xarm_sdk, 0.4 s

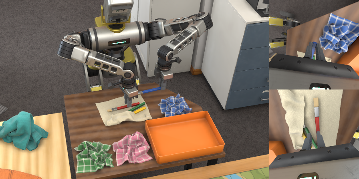R 424 -36 843, 0 0 -100, -98 -20 0, 18. L 385 155 878, 0 0 -100, 100 6 0, 13. Base. Camera 1727 -407 2164, -71 22 -67, 28 96 2
right.set_servo_cartesian([424.3, -35.6, 843.3, 179.7, 0.1, -78.2])
right.set_gripper_position(140)
left.set_servo_cartesian([384.6, 154.9, 877.7, -179.9, -0.1, 93.4])
left.set_gripper_position(101)
base.move(0.0, 0.0, 0.0)

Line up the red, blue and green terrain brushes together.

right.set_servo_cartesian([438.1, -18.9, 838.5, 179.9, 0.1, -68.3])
left.set_servo_cartesian([384.6, 154.7, 877.9, -179.9, 0.0, 93.4])
left.set_gripper_position(70)
base.move(-0.1, 0.0, 0.0)
